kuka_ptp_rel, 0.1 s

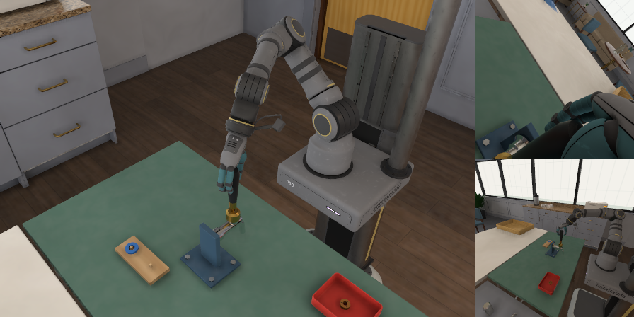R joints 97 50 115 120 -55 52 19, 443 -10 224, 0 0 -100, 96 28 -1, 36, tips 13 15 104, 20 64 106, 6 63 105. Torso joints 502. Base. Camera 943 516 899, -54 -55 -64, -72 70 0

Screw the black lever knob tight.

PTP_REL {A1 -4.43, A2 4.64, A3 -0.77, A4 -4.64, A5 2.55, A6 5.97, A7 -12.80}
GRIP(35.5)
